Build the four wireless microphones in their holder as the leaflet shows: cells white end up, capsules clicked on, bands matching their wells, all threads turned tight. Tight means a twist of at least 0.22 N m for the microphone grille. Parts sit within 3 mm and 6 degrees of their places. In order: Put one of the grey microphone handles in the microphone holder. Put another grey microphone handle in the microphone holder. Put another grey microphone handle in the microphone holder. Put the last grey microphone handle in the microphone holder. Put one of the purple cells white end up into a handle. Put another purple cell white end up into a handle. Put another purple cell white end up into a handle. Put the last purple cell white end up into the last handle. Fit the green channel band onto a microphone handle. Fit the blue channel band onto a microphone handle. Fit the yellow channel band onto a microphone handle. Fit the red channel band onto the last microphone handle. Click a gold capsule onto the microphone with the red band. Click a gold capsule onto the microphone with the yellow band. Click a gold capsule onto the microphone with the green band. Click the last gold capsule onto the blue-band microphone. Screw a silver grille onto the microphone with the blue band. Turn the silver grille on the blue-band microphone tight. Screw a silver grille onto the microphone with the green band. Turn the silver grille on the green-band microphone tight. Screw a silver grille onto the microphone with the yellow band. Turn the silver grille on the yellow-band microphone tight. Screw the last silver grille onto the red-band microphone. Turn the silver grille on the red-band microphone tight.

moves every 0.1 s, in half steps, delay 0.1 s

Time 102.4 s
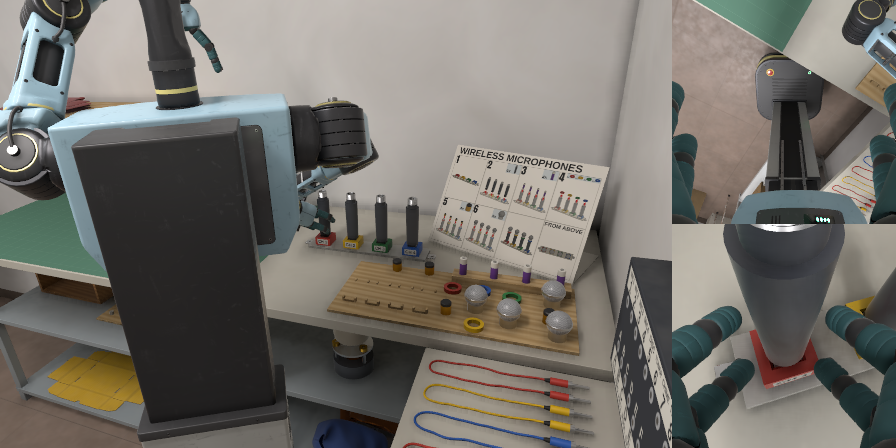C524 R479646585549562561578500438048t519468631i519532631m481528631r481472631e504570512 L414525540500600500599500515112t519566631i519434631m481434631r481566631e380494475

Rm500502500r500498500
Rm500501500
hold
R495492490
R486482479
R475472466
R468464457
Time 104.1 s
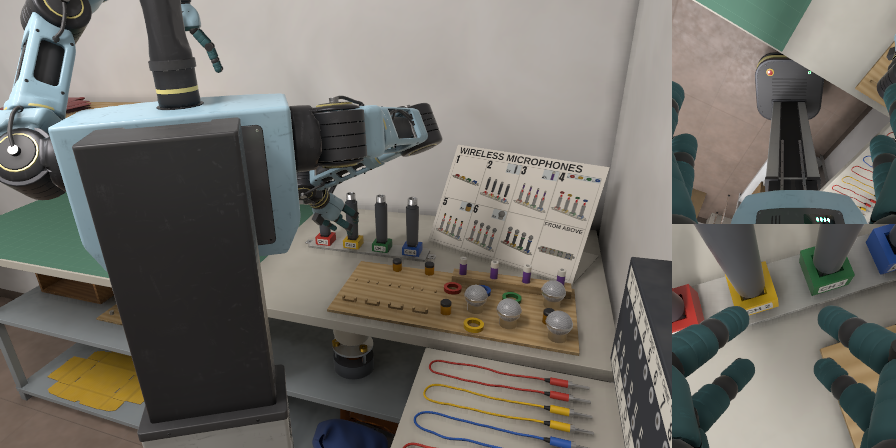C524 R499635556540576551578501437039t519472631i519528631m481528631r481472631e537559502 L414525540500600500599500515112t519566631i519434631m481434631r481566631e380494475

R620496430481502514500t500503499i500496499m500497499r500504499
R620496430481502514500t500508498i500488497m500489497r500511497
R620496430481502514500t500503499i500495499m500495499r500506499
R620498430481502514500t500508498i500488497m500487497r500513497
R618498430483502514500t500498502i500504502m500503502r500496502
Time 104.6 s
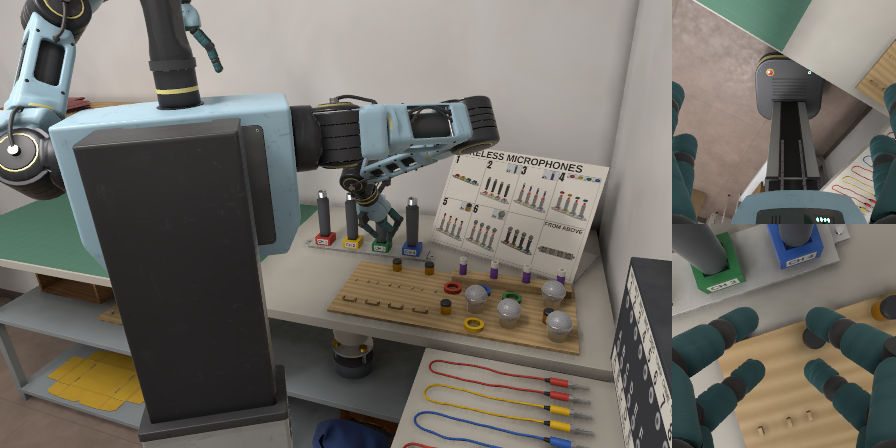C524 R526635541531587539577500437026t519478630i519520629m481521629r481480630e559553477 L414525540500600500599500515112t519566631i519434631m481434631r481566631e380494475

R618496430483502514500t500498502
R618496430483504514500t500497501i500506502m500506502r500494502
R616498432483502514500e506484397
R608502437483502514500t500501500i500499500m500500501e502488417
R601508442485502512500i500499500m500499500e500492436
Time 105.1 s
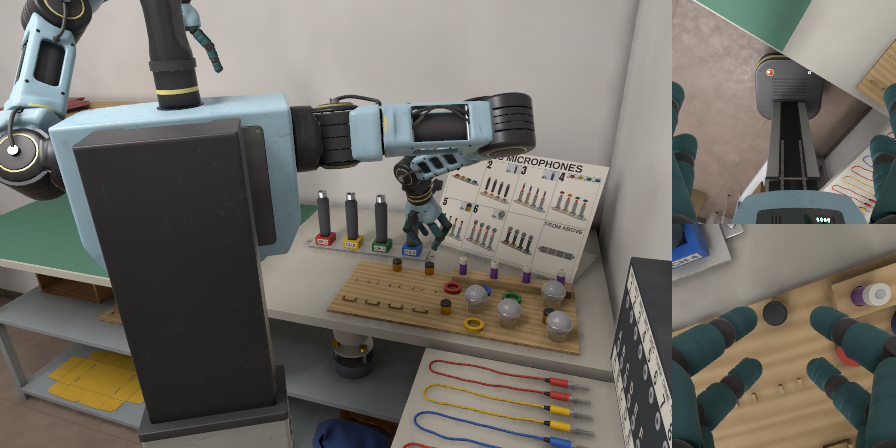C524 R552635525522594526576501435030t519477631i519523631m481523631r481477631e565547450 L414525540500600500599500515112t519566631i519434631m481434631r481566631e380494475

R582516452489502509500m500499500e498492460
R555524466493502507500e498498484
R530522479
R511512491498500500500
R504504496
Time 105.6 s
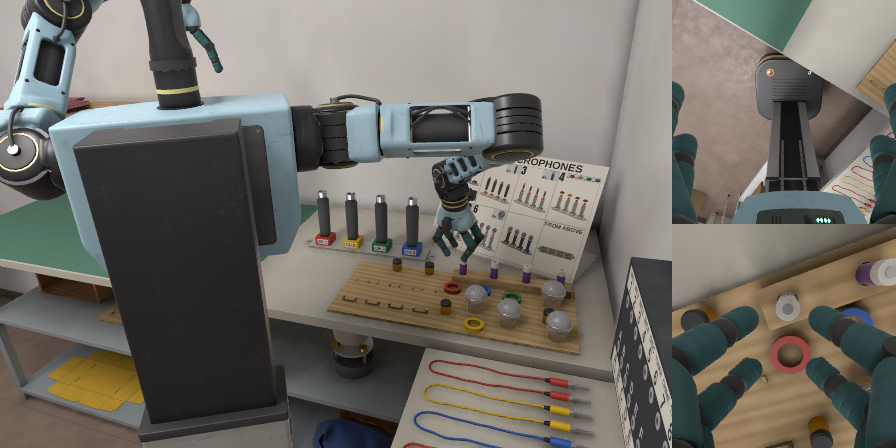C524 R567639517516597520576501435028t519478631i519522631m481522631r481477631e565546441 L414525540500600500599500515112t519566631i519434631m481434631r481566631e380494475

hold
hold
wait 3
R496496498
hold
hold
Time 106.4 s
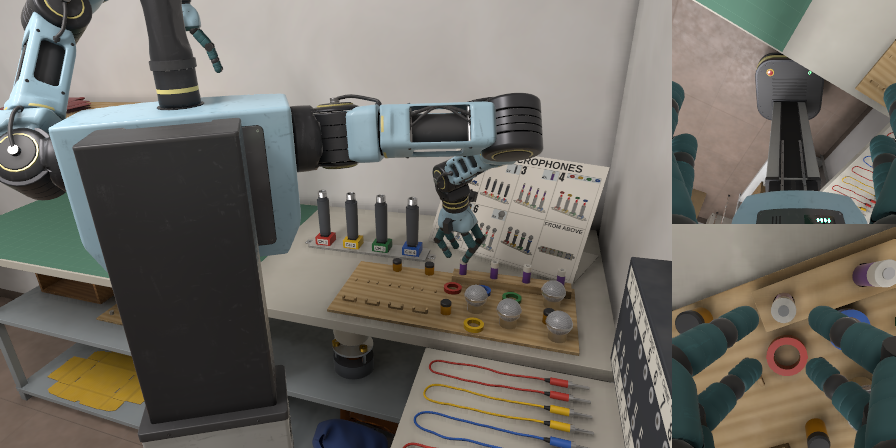C524 R567639517516597519576500435028t519478631i519522631m481522631r481477631e565546441 L414525540500600500599500515112t519566631i519434631m481434631r481566631e380494475

hold
R500516498
R500532500498500500500
R500540500
R500538498
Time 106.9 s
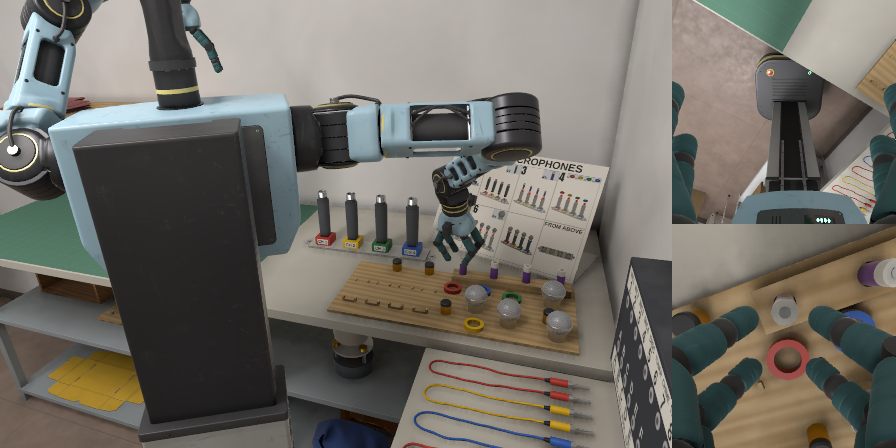C524 R567643517516597519576500435028t519478631i519522631m481522631r481477631e565547443 L414525540500600500599500515112t519566631i519434631m481434631r481566631e380494475

R500526496
R498512498
hold
hold
hold
